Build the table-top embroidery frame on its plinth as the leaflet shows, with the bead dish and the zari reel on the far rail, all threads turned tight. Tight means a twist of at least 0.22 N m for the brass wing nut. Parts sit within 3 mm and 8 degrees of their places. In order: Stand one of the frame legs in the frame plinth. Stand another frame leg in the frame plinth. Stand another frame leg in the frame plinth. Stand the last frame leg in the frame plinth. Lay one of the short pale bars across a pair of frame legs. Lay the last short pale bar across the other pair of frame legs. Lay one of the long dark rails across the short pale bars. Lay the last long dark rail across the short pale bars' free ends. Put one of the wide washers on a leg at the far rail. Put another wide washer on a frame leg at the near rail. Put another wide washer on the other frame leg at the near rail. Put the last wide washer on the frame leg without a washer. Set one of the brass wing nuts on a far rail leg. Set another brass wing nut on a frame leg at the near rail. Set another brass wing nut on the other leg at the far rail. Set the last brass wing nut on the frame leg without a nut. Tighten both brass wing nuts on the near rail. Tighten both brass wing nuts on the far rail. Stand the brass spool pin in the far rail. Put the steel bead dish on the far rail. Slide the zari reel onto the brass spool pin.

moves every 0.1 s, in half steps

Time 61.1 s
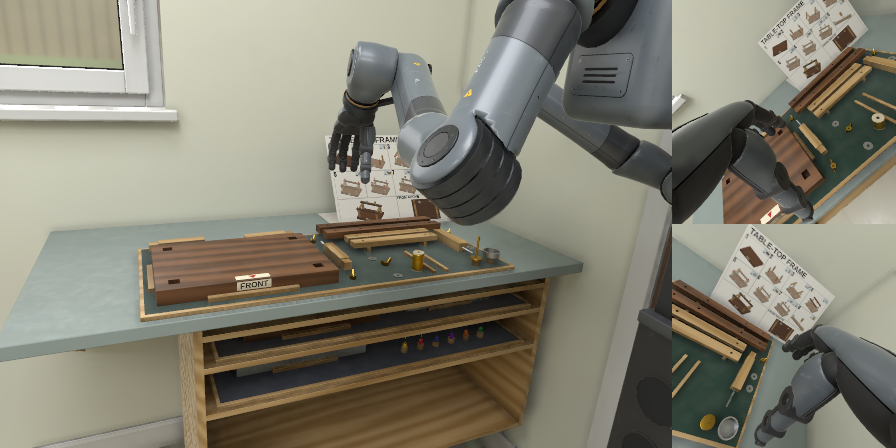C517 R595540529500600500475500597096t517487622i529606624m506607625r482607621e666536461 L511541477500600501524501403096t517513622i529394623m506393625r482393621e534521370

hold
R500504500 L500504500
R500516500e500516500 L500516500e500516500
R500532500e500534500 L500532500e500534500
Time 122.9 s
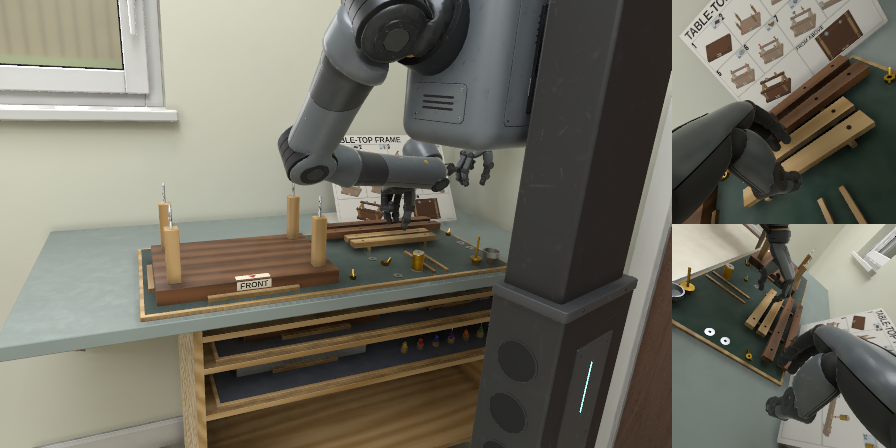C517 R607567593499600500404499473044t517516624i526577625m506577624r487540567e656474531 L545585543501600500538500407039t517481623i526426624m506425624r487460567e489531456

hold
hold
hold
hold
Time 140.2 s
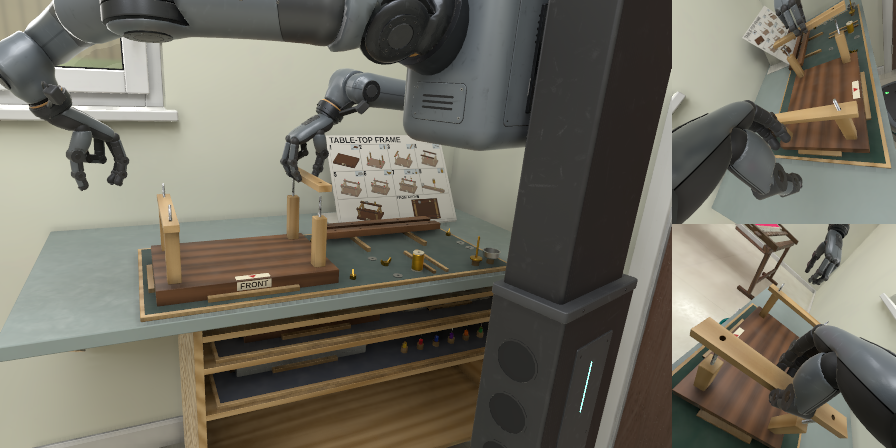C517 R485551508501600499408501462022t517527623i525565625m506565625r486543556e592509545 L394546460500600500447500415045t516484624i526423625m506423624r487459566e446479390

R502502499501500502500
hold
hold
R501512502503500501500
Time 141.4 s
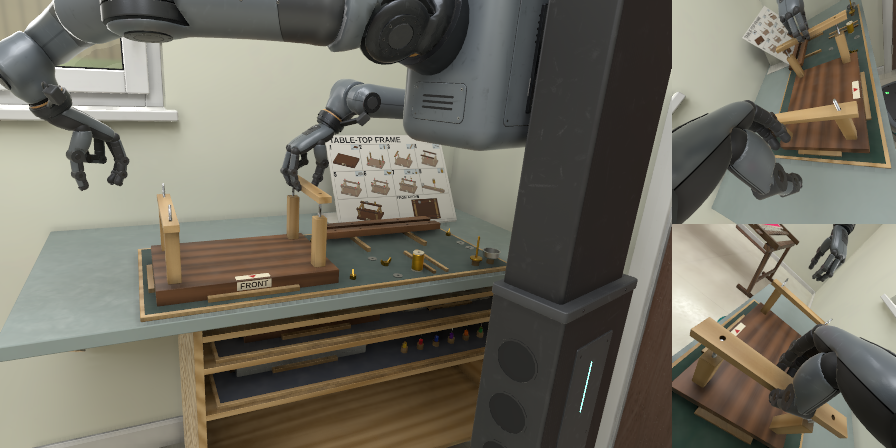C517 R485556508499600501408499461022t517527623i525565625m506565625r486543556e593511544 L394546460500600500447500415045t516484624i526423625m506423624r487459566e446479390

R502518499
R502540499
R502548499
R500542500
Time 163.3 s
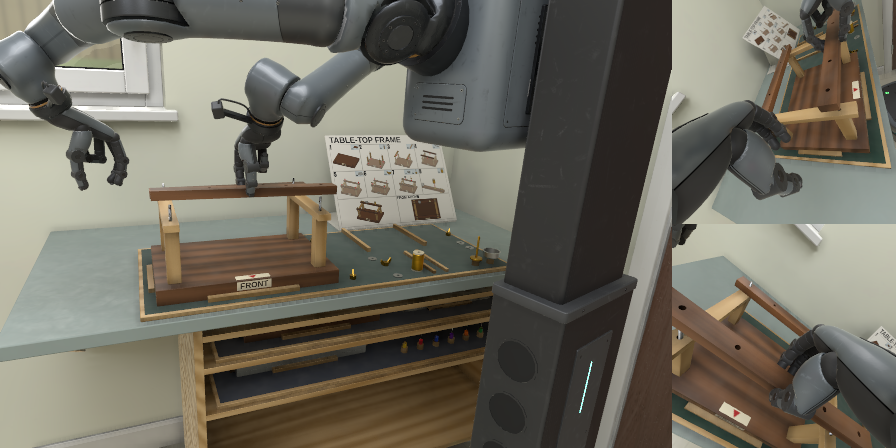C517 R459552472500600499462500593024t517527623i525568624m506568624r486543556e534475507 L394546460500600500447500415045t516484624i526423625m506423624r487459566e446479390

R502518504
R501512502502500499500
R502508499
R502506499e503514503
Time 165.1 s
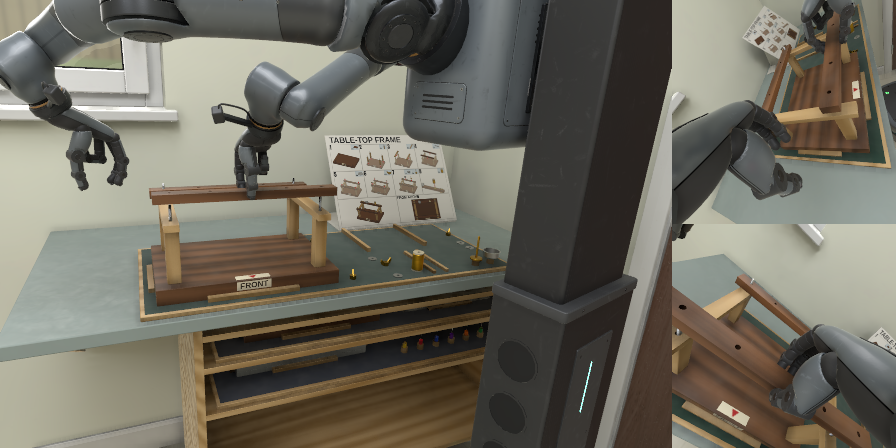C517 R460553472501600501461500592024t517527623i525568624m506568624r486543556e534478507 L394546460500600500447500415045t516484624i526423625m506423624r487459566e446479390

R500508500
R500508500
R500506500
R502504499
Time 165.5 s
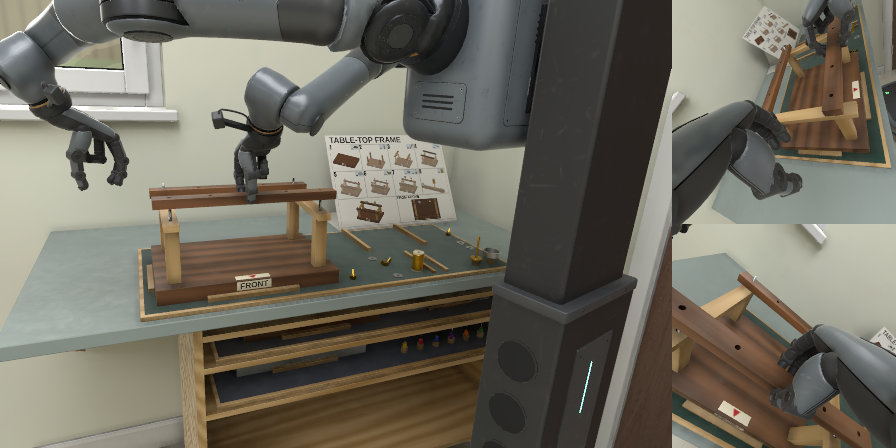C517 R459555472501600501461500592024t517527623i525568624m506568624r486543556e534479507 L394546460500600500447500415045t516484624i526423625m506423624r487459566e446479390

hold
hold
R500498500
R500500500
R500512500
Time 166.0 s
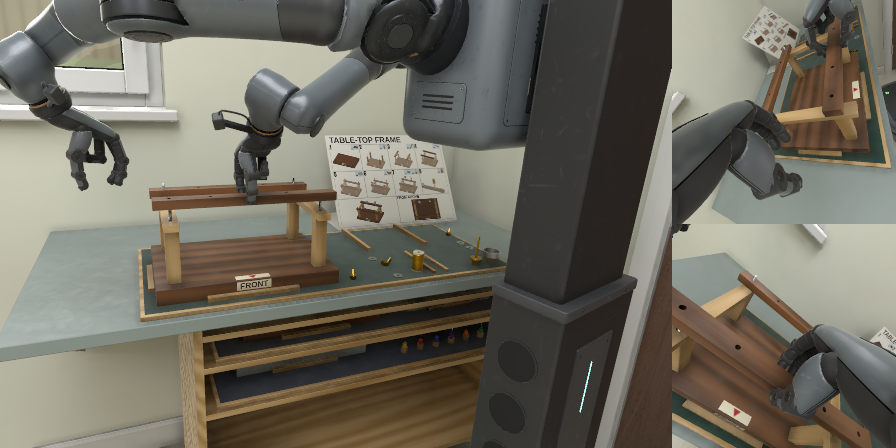C517 R460555472501600501461500592024t517527623i525568624m506568624r486543556e534479507 L394546460500600500447500415045t516484624i526423625m506423624r487459566e446479390

R500524500
R500528500
R502526499
R503516501e503518501
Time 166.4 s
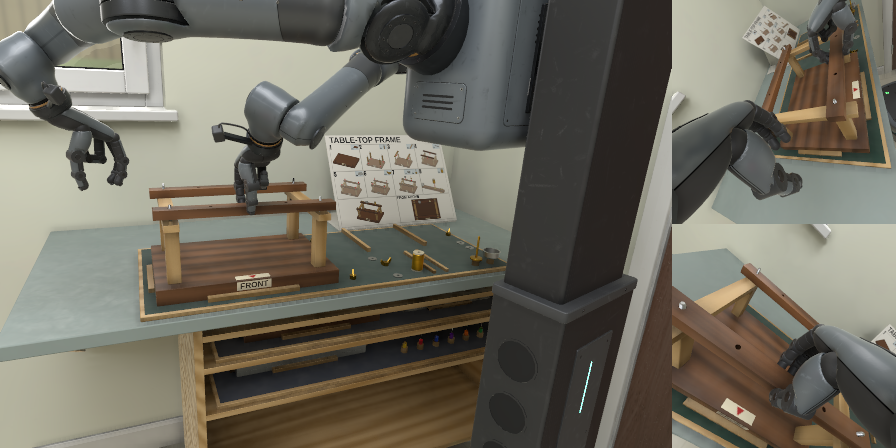C517 R460561472501600501461500592024t517527623i525568624m506568624r486543556e534482505 L394546460500600500447500415045t516484624i526423625m506423624r487459566e446479390

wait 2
R500502500
hold
Rt502519494i499489497m500490496
Rt500507498i500496499m500497499
Rt500499500i500501500m500501500
Rt500499500
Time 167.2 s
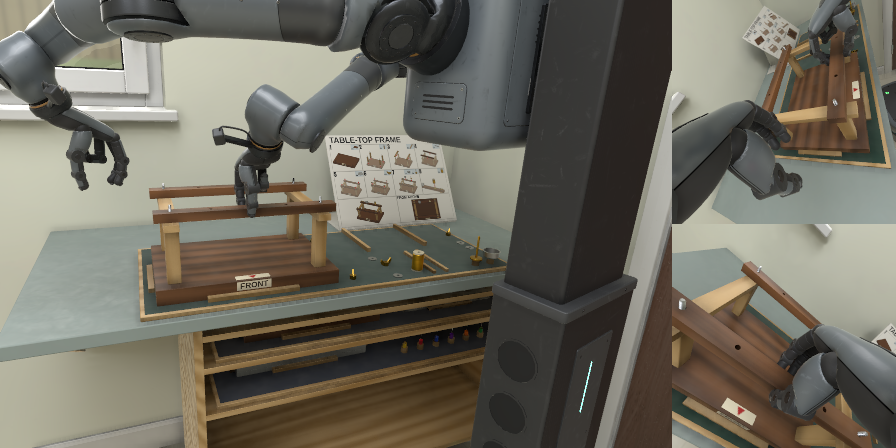C517 R460561472501600501461500592026t517526623i526569624m506569624r486543556e534484506 L394546460500600500447500415045t516484624i526423625m506423624r487459566e446479390

Rt500499500i500502500m500502500
Rt500498500i500502500m500502500
Rt500494500i501506500m500506500r500499502
Rt500491500i501508500m500508500r500499505
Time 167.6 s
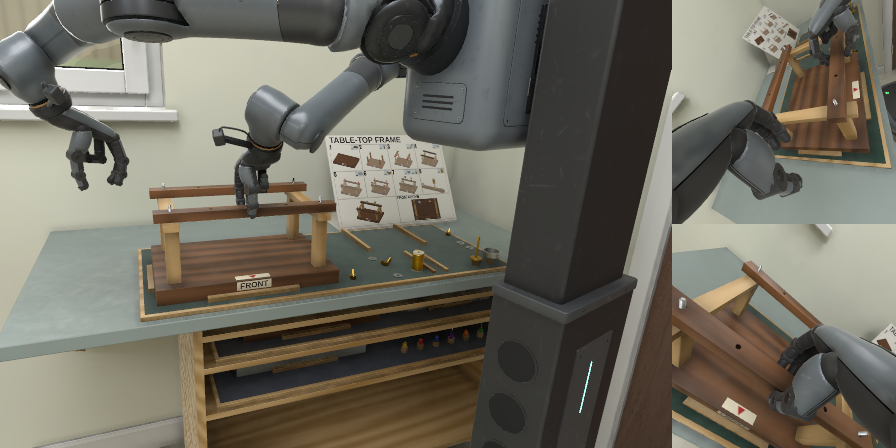C517 R460562472501600501461500592033t517523623i526572624m506572624r486543557e534484506 L394546460500600500447500415045t516484624i526423625m506423624r487459566e446479390

Ri501506500m500506500r500499505
Rr500499505
Rt500499500r500499505
Rt500499501r500499504
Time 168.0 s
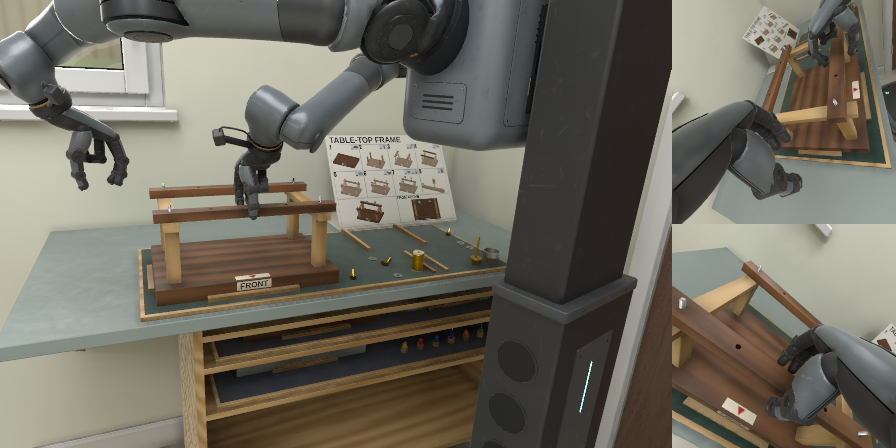C517 R460562472501600501461500592046t517516623i526578624m506578624r487541564e534484506 L394546460500600500447500415045t516484624i526423625m506423624r487459566e446479390

Rt500500501r500499503
hold
hold
R500478500
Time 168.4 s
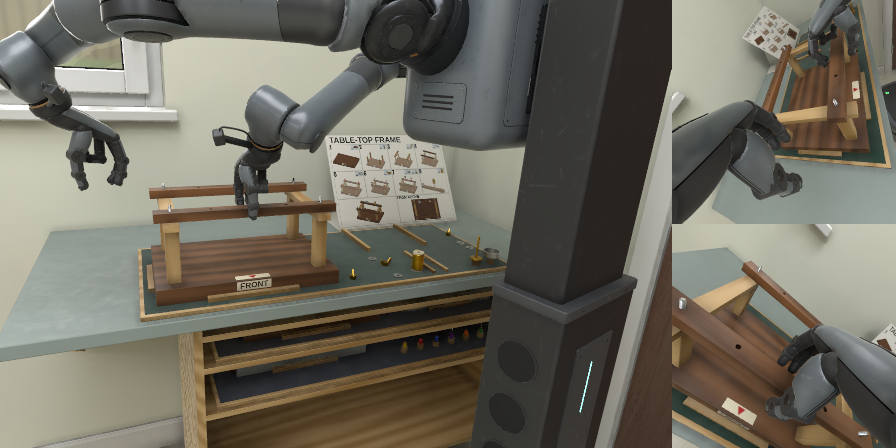C517 R460561472501600501461500592046t517516624i526578624m506578624r487540566e534484506 L394546460500600500447500415045t516484624i526423625m506423624r487459566e446479390

R500460500
R503470501
R503490501
hold
hold
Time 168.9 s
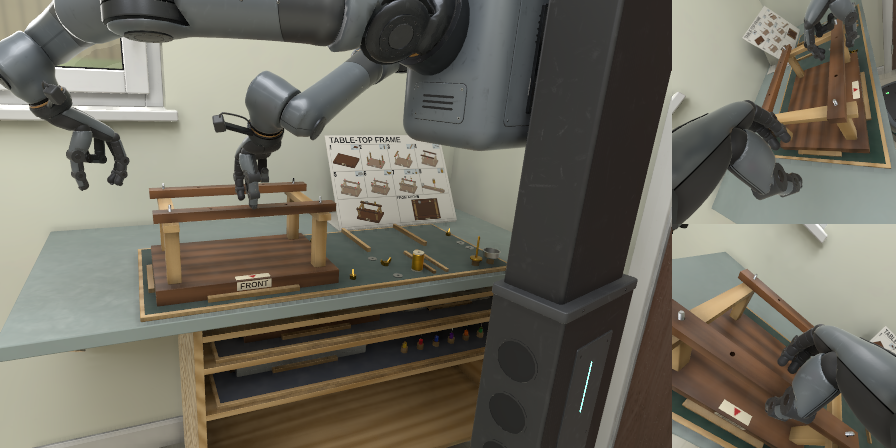C517 R460556472501600501461500592046t517516624i526578624m506578624r487540566e535482507 L394546460500600500447500415045t516484624i526423625m506423624r487459566e446479390

hold
Rt500497500i501504501m500496499
Rt500488501i501513502m500483489
Rt500479500i502520501m500470472
Rt501479499i502519499m500472458
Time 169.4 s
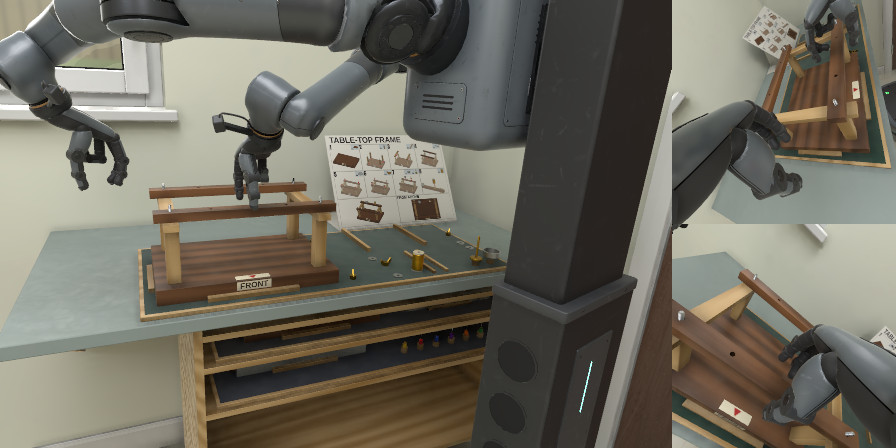C517 R460556472501600501461500592055t517504625i528592627m506559611r487540566e535482507 L394546460500600500447500415045t516484624i526423625m506423624r487459566e446479390

Rt500483497i501513497m500485465
Rm500496484
Rm500499494
Rm500500497
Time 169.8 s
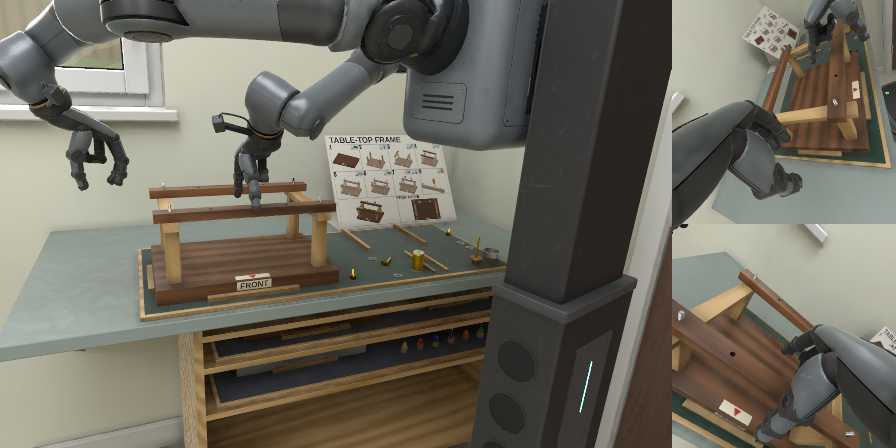C517 R460556472501600501461500592068t517488622i529601625m506544578r487540566e535482507 L394546460500600500447500415045t516484624i526423625m506423624r487459566e446479390

hold
R500498500 L500502500
Re501500502 L500510500e498512501
Re499508503 L500520500e500520500
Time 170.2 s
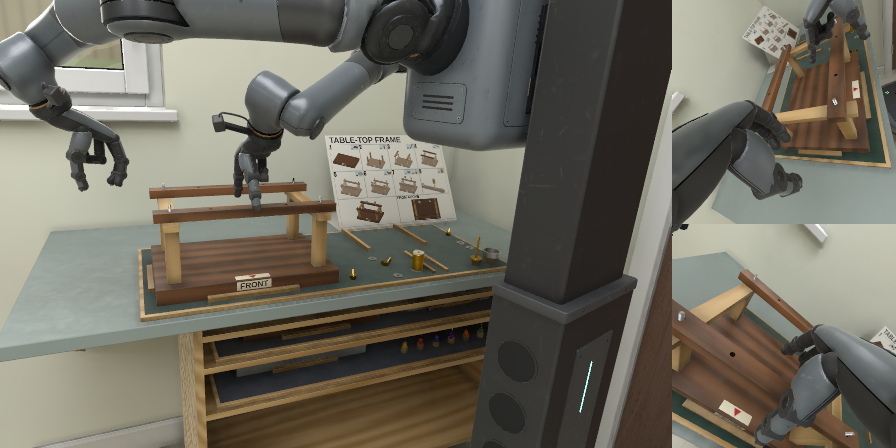C517 R460556472501600501461500592069t517487622i529601625m506544575r487540566e535482507 L394547460500600500447500415045t516484624i526423625m506423624r487459566e446480391

R500498500e500514506 L502528499e501526497
Re500518506 L500530500e502530499
Re503520507 L500534500e499538498
Re502518506 L500534500e498536501
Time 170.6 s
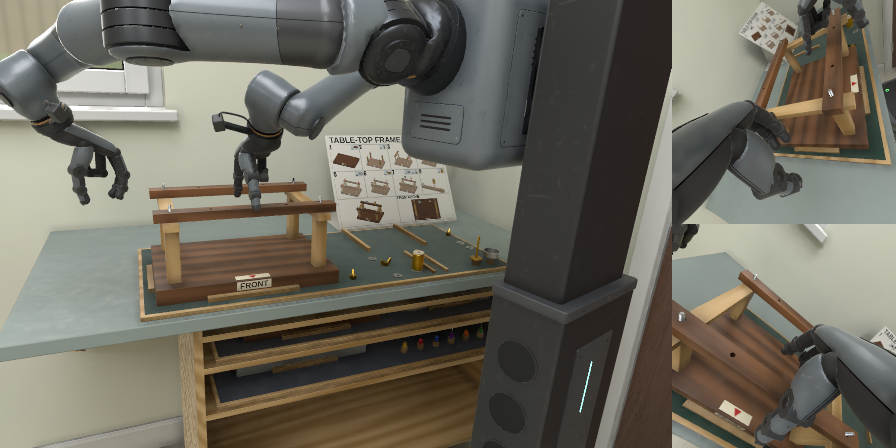C517 R460556472501600500461500592069t517487622i529601625m506544575r487540566e535485509 L394554460500600500447500415045t516484624i526423625m506423624r487459566e446486390

Re502518504 L502534499e498534501
R500500500e502516504 L500528500e500530500
R501502502e501514502 L502524499e499524498
Re501510502 L501514502e500518500
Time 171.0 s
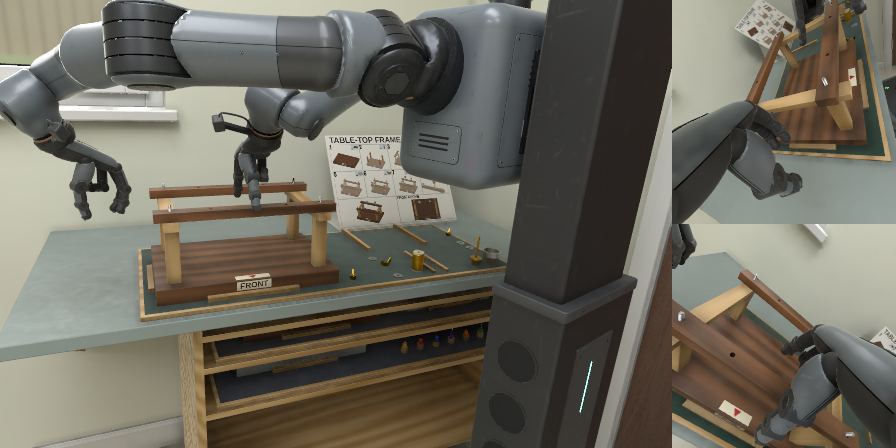C517 R460556472501600501461500592069t517487622i529601625m506544575r487540566e535489509 L394561460500600500447500415045t516484624i526423625m506423624r487459566e446493390

L501506502e499504498
hold
hold
hold
hold
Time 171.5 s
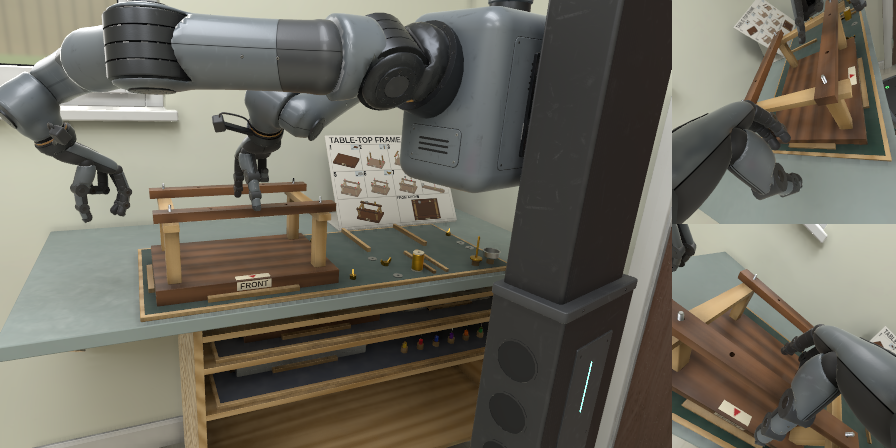C517 R460556472501600501461500592069t517487622i529601625m506544575r487540566e535489510 L394561460500600500447500415045t516484624i526423625m506423624r487459566e446493390

hold
hold
hold
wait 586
R500496500 L500496500
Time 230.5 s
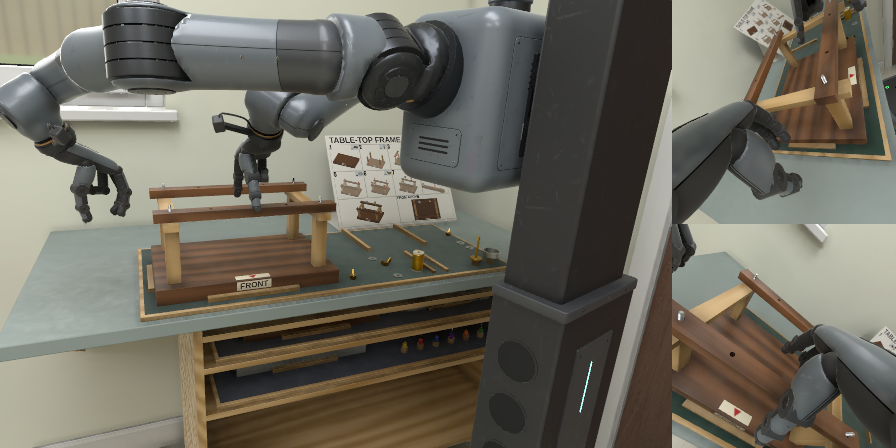C517 R460556472501600501461500592070t517487622i529603624m506544575r487540566e535489510 L394561460500600500447500415045t516484624i526423625m506423624r487459566e446493390

R500484500e499484498 L500484500e500488500
R500468500e499468498 L500468500e499470498
R502456499e500456500 L502454499e500456500
R502450499e501456502 L502450499e501456497
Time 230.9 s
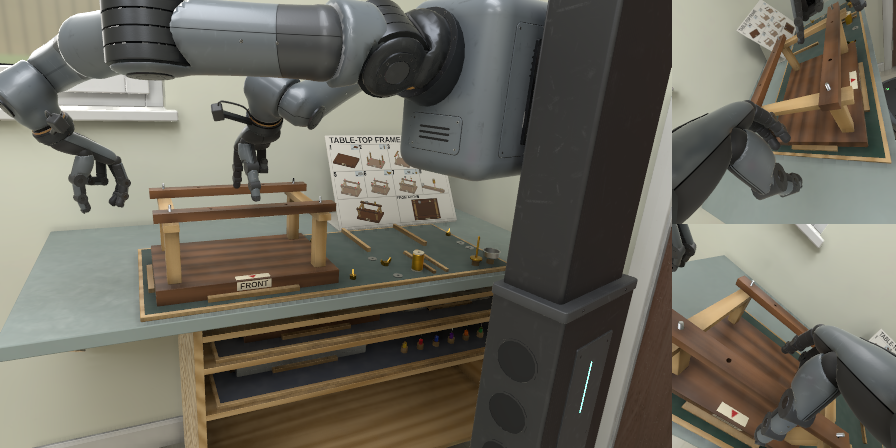C517 R459550472501600501461500592070t517487622i529603624m506544575r487540566e535484510 L394555460500600500447500415045t516484624i526423625m506423624r487459566e446488390

R502448499e501454502 L502448499e501454497
R502458499e500460500 L502458499e499458498
R500474500e499466498 L500474500e499466503
hold
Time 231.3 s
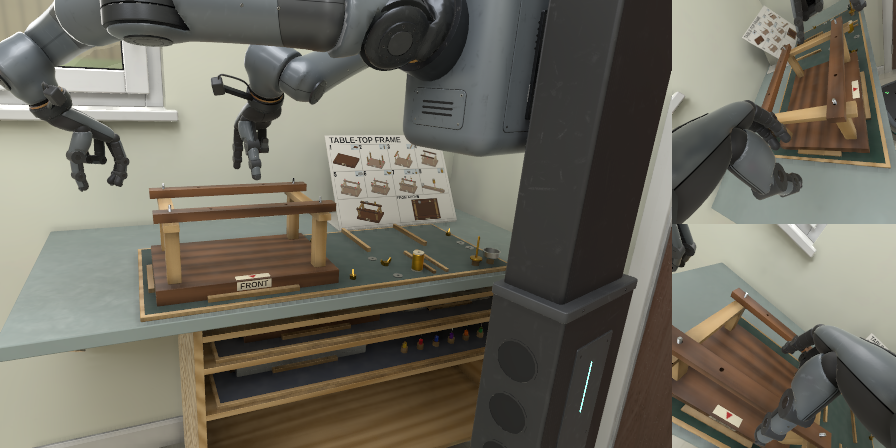C517 R460541472501600501461500592070t517487622i529603624m506544575r487540566e535475510 L394546460500600500447500415045t516484624i526423625m506423624r487459566e446479390

hold
hold
hold
hold
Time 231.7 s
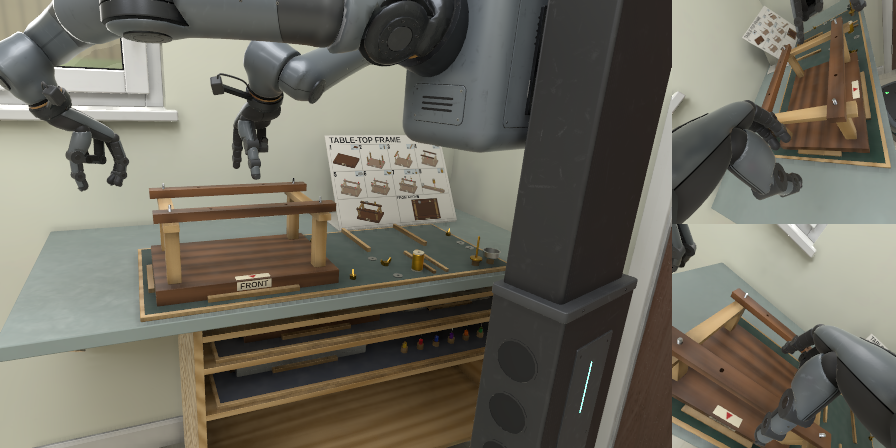C517 R459541472501600501461500592070t517487622i529603624m506544575r487540566e535474509 L394547460500600500447500415045t516484624i526423625m506423624r487459566e446479390

R516490522500504500500t500505501i500499500e507472517 Le498500501
R531482548500508500500t500513502i499494501e522456541
R548482573500512500500t500516499i499490500e535468563
R566492589500514500500t500515494i499492499e551482580 L502498504
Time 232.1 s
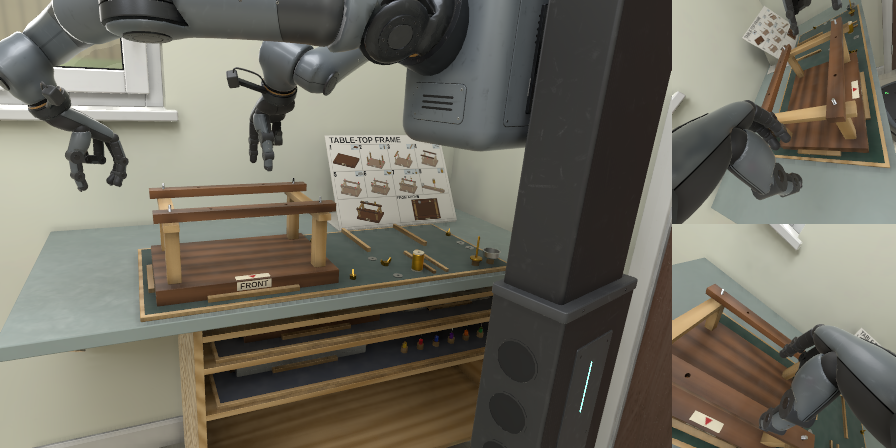C517 R467538483500600500467500595050t517502623i528593627m506544575r487540566e539468517 L394546460500600500447500415045t516484624i526423625m506423624r487459566e446479390

R579502599500514500500t500513488i499495498e565486588
R585508599500514500500t500512486i499493492e572490583
R591512596499516498500t500511490i499489485e578492576
R593516591501516497500t500510496i499489486e584494571
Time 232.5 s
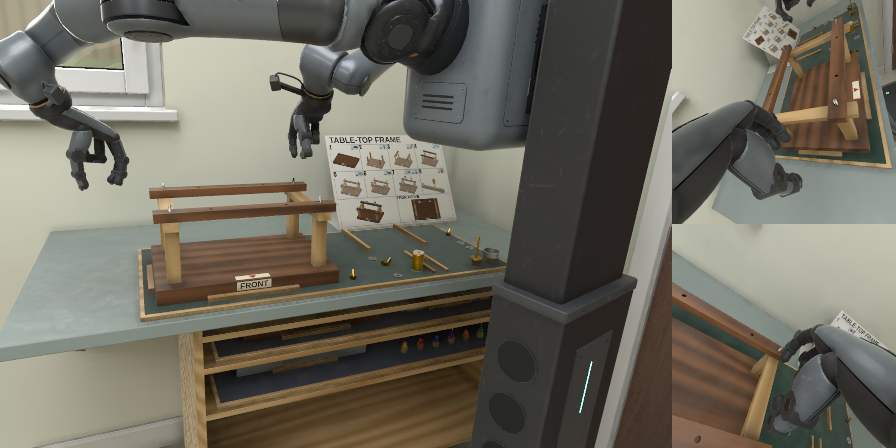C517 R483540502500600500476500597030t517516609i527582618m506544575r487540566e555466535 L394546461500600500447500415045t516484624i526423625m506423624r487459566e446479391

R596518588502516499500t500506499i499490491e590496564
R601522585500516500500t500504500i499490497e595496555
R602524581499514498500i499494499e598496547
R604526577501514497500i499495500e601508540
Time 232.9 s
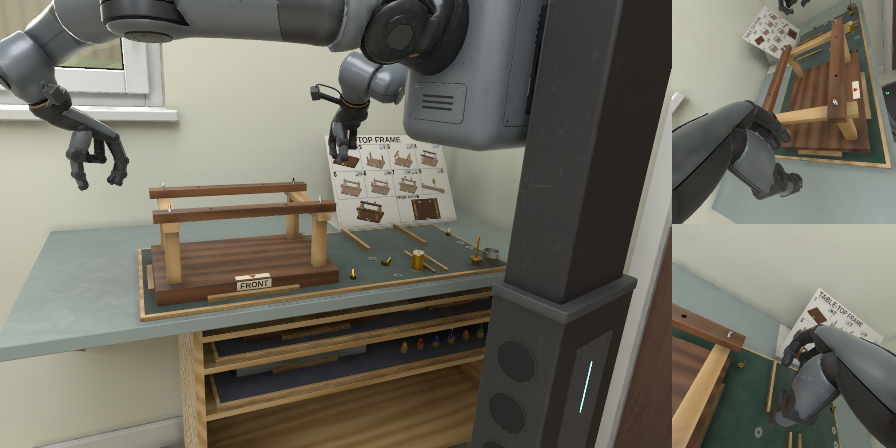C517 R507545522500600500488500599017t517523608i526570609m506544575r487540566e575465548 L394546461500600500447500415045t516484624i526423625m506423624r487459566e446479390

R607528572501514497500e607512533
R607532568500516500500t500501500e612510524
R608534565500516500500t500499500e612506513
R611536562500514500500t501503499i500496499m500500498r500500499e612500503
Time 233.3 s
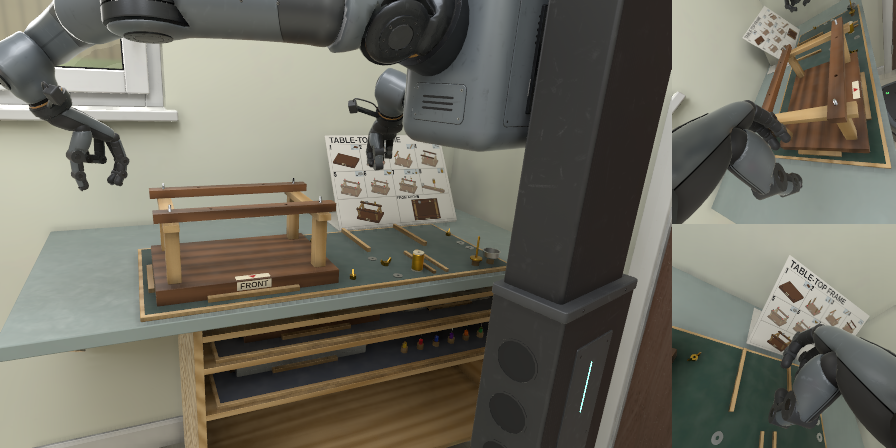C517 R530552537500600500499500600016t517523608i526567609m506544575r487540566e599467553 L394546460500600500447500415045t516484624i526423625m506423624r487459566e446479390

R613538556502514499500t500500499i500499500m500500499r500500501
R612542550502514499500t500503499i500497499m500500499r500500499
R603544543500514500500t499501500i500502500m500500501r500500501
R594542538500512500500e607534470
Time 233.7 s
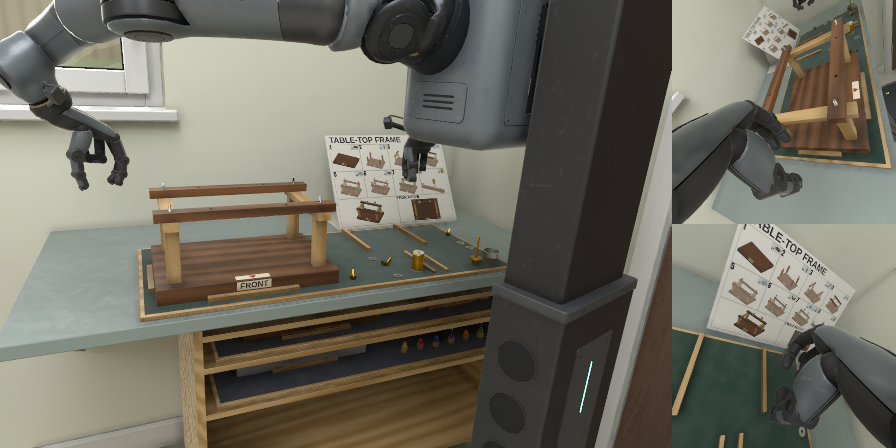C517 R553561547499600500510500600012t517526607i526566608m506544574r487540566e622468550 L394546461500600500447500415045t516484624i526423625m506423624r487459566e446479391

R595544534500512500500i500502501e604534463
R605552532500514500500
R608560528502514499500
R608570524500514500500
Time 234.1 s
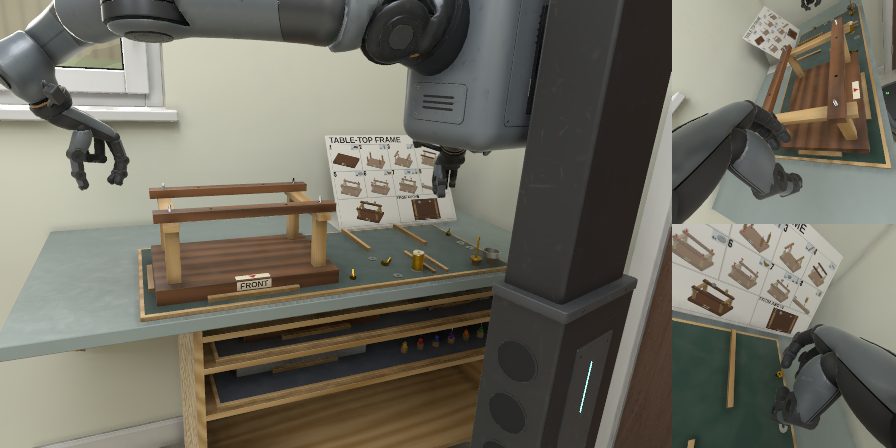C517 R575573553500600500519500598013t517526607i526567609m506544575r487540567e641472542 L394546460500600500447500415045t516484624i526423625m506423624r487459566e446479390

R597580520500512500500
R587590515500512500500
R566590507500510500500
R541582504
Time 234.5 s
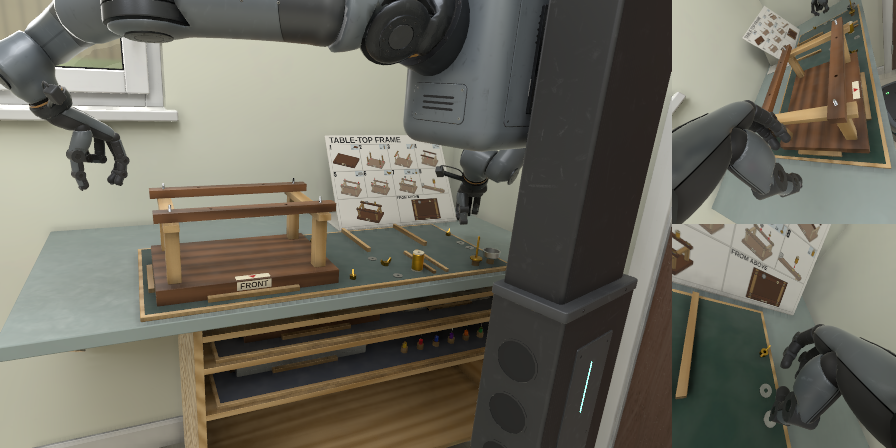C517 R592592556500600500527500596013t517526607i526567609m506544575r487540567e646477539 L394546461500600500447500415045t516484624i526423625m506423624r487459566e446479390

R520558500500502500500
R506528500
hold
hold
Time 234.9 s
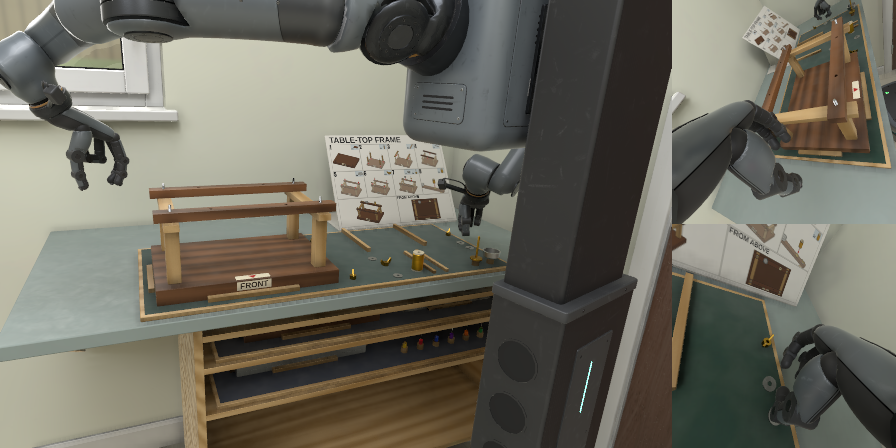C517 R593597556500600500527501596013t517526607i526567609m506544575r487540567e645482540 L394546460500600500447500415045t516484624i526423625m506423624r487459566e446479390

hold
hold
R497518503
R495534504
R496538502
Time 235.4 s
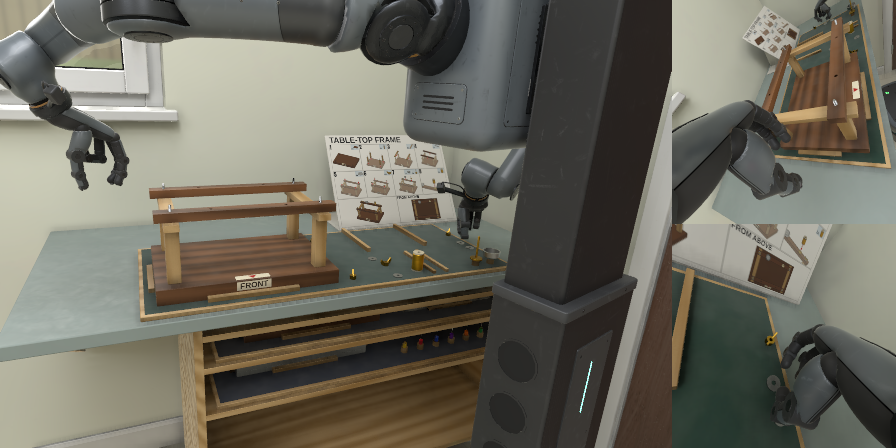C517 R593601557500600500527500596013t517526607i526567609m506544575r487540567e643484541 L394546460500600500447500415045t516484624i526423625m506423624r487459566e446479390

R500530500e494526500
R500516500e504520494
Re503508497
hold
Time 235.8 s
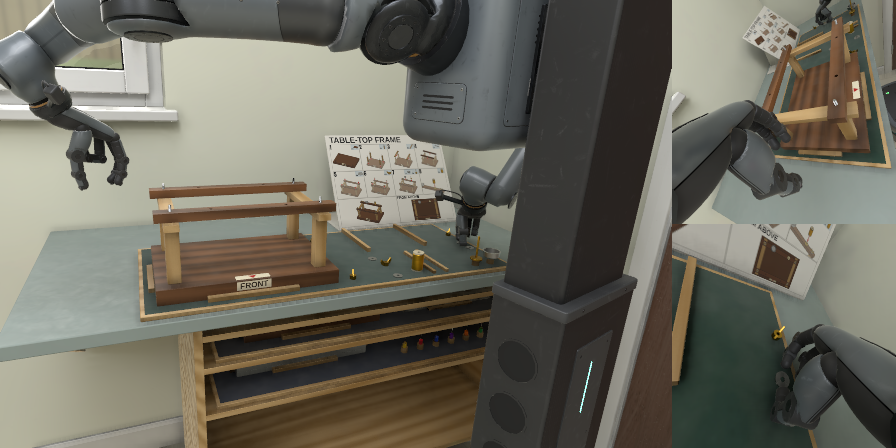C517 R592605557500600500527500596013t517526607i526567609m506544575r487540567e643488540 L394546460500600500447500415045t516484624i526423625m506423624r487459566e446479390

R500500500
Rt501502501i500497500
Rt501504501i500495500
Rt500504500i499495500
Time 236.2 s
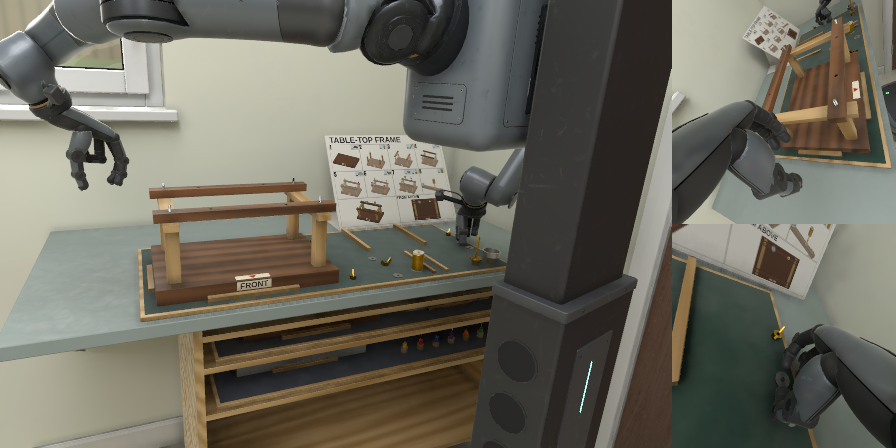C517 R592605557500600500527500596011t517527608i526566609m506544575r487540567e643488540 L394546461500600500447500415045t516484624i526423625m506423624r487459566e446479390

Rt500503500i500495500
Ri500495500
Rt500502500i499495500
Rt500499499i500498499
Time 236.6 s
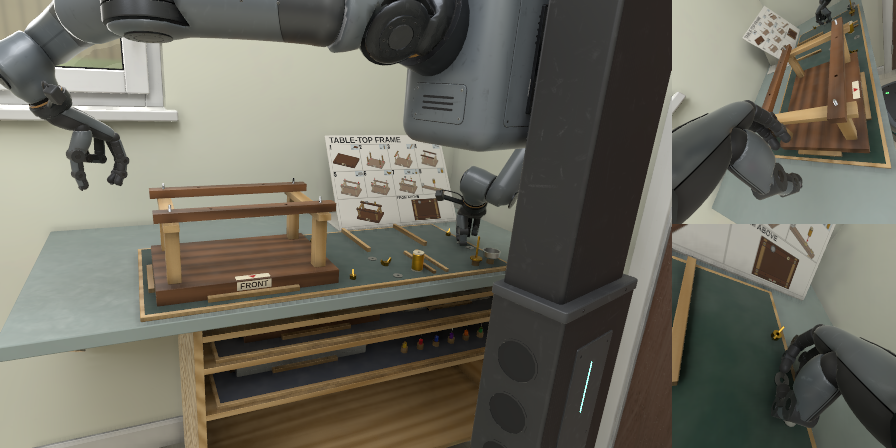C517 R592605557500600500527500596006t517530608i525560610m506544575r487540567e643488540 L394546460500600500447500415045t516484624i526423625m506423624r487459566e446479390

Rt501502498i500497497m500500498r500500498
Rm500500497r500500497
Rt501505498i500496498m500500497r500500497
Rm500500497r500500497
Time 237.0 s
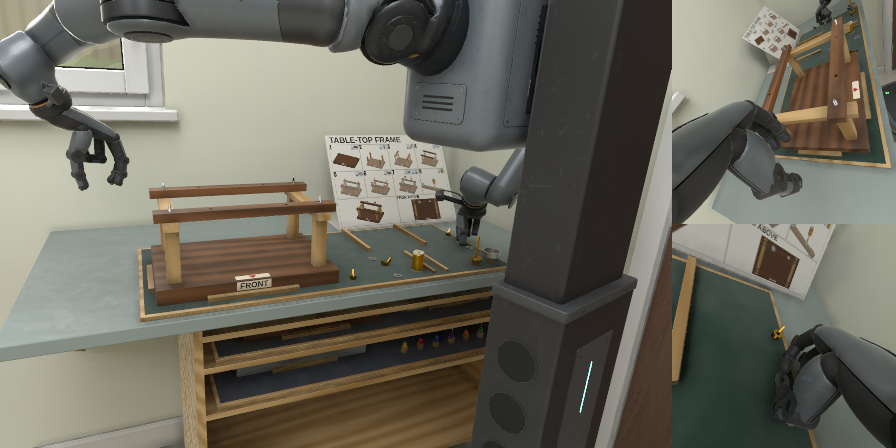C517 R592605557500600500527500596006t517529607i525560609m506544572r487540564e643488540 L394546460500600500447500415045t516484624i526423625m506423624r487459566e446479390

Rm500500497r500500497
Rt500504499m500500497r500500497
Rm500500497r500500497
R500494500
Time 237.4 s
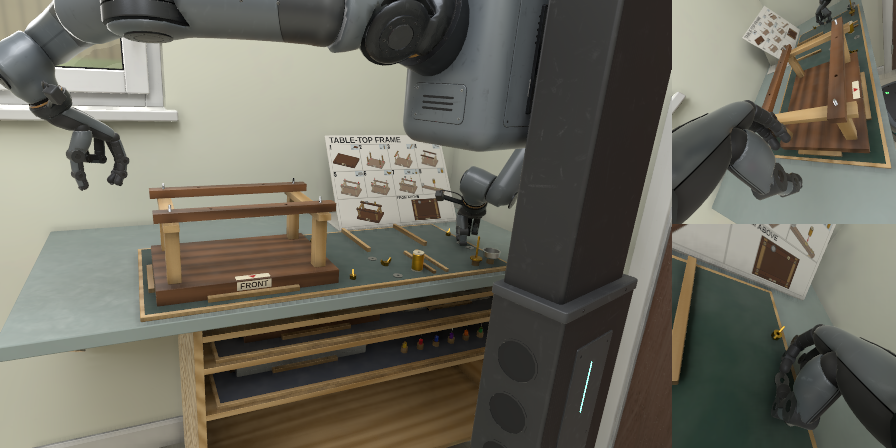C517 R592605557500600500527500596006t517529608i525560609m506544569r487540561e643488540 L394546460500600500447500415045t516484624i526423625m506423624r487459566e446479390

R500486500m500500497r500501498
R500482500
R499478498
R497464499r500501499
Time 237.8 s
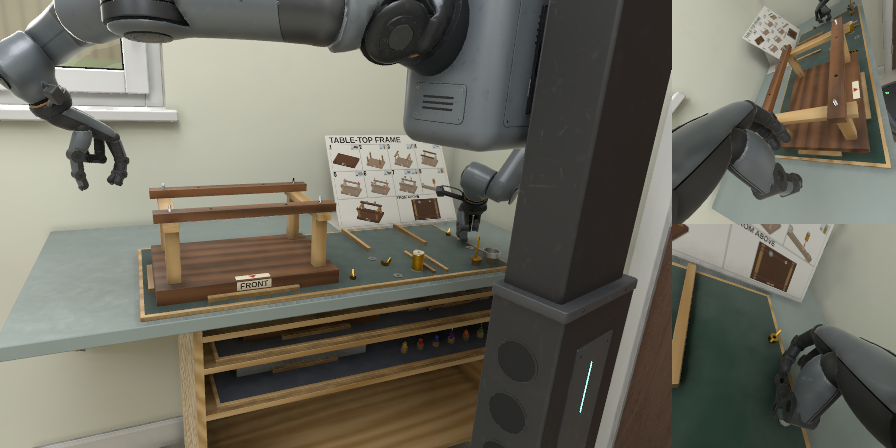C517 R592601557500600500527501596006t517529608i525559609m506544566r487541559e644486540 L394546460500600500447500415045t516484624i526423625m506423624r487459566e446479390

R490446498
R469426494
R447412488
R424412484e482478514
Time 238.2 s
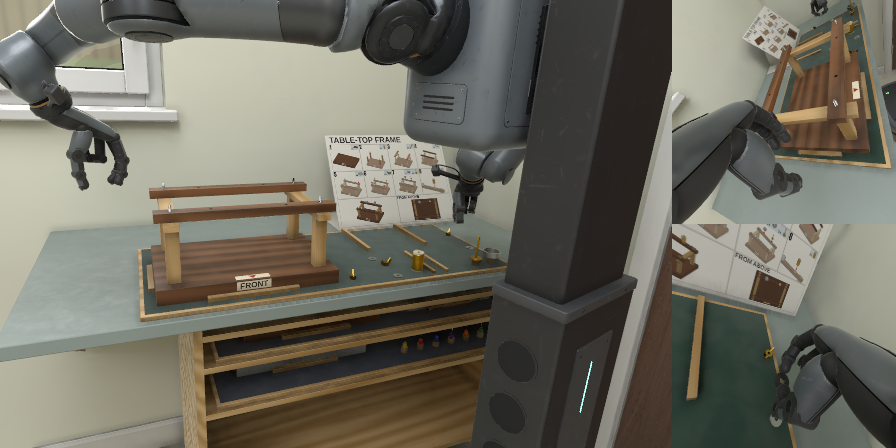C517 R586586555499600500527500596006t517529608i525559609m506544566r487542558e647479539 L394546461500600500447500415045t516484624i526423625m506423624r487459566e446479390

R405416480e460492528
R392426476e438504539
R390438475498502501500
R382442474
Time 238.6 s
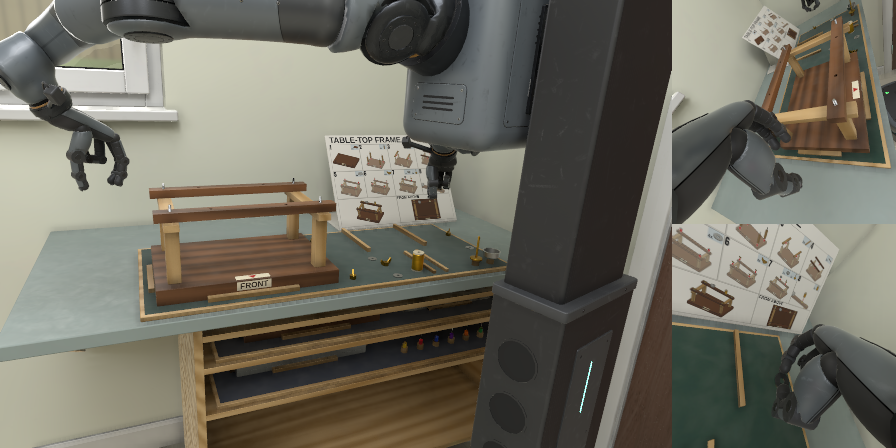C517 R564570551499600499528501596006t517529608i525559609m506544566r487542558e635479546 L394546460500600500447500415045t516484624i526423625m506423624r487459566e446479390

R380448473
R377452472e386516533
R378458473e382510524
R375462472500498500500e382512513
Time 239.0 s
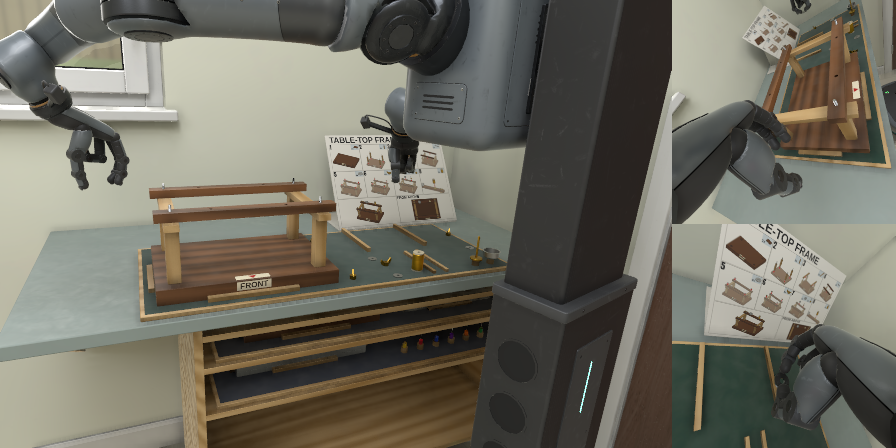C517 R539560545499600499528501596006t517529608i525559609m506544566r487542558e612483552 L394546461500600500447500415045t516484624i526423625m506423624r487459566e446479390

R373466471e379516501
R375468470e381510492
R375472472e383510480
R373478471499500503500e385508470
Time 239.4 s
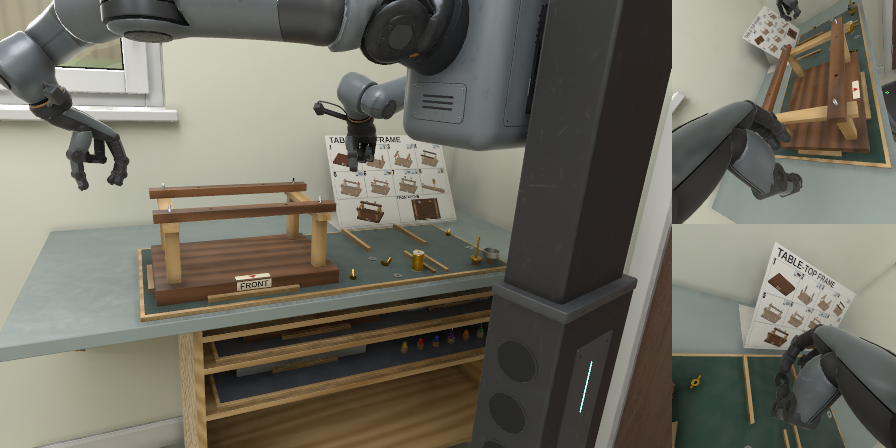C517 R511553538499600499527501596006t517529608i525559609m506544566r487542558e586485551 L394546461500600500447500415045t516484624i526423625m506423624r487459566e446479390

R375484470e388504461
R377492472e393502452
R388500476
R414514482
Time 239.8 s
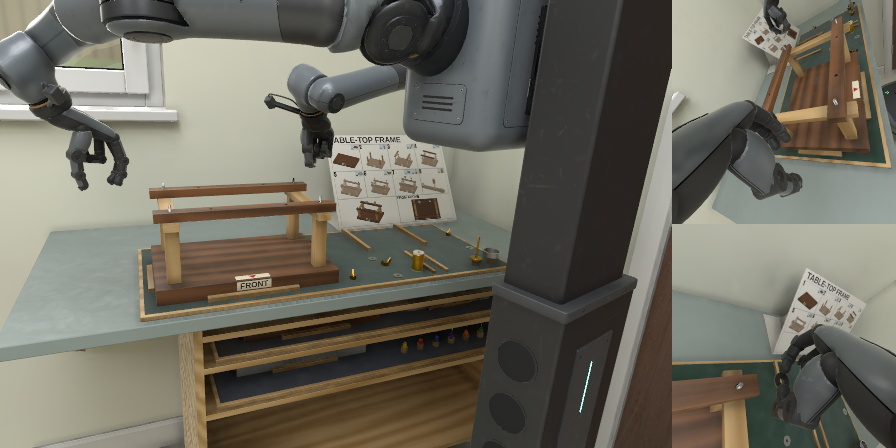C517 R485551532499600498528502596006t517529608i525559609m506544566r487542558e562486541 L394546460500600500447500415045t516484624i526423625m506423624r487459566e446479390

R445524488
R475518498
R494508502
hold
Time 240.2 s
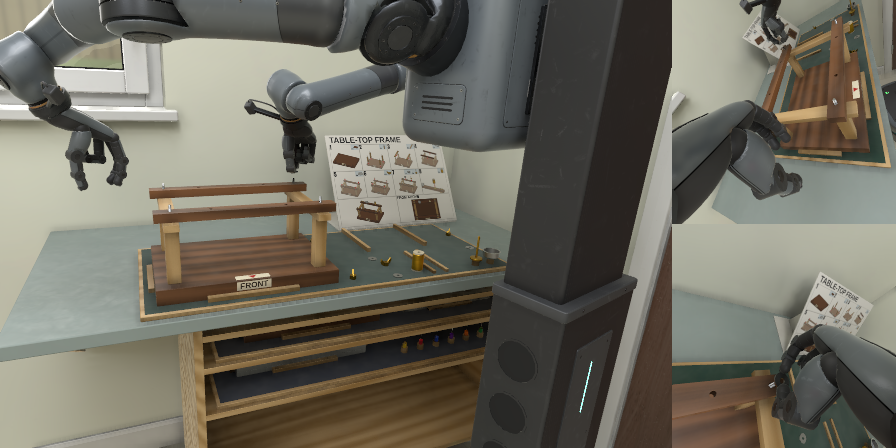C517 R477554531499600498527502596006t517529608i525559609m506544566r487542558e556488535 L394546460500600500447500415045t516484624i526423625m506423624r487459566e446479390

hold
hold
hold
R501512502498500501500
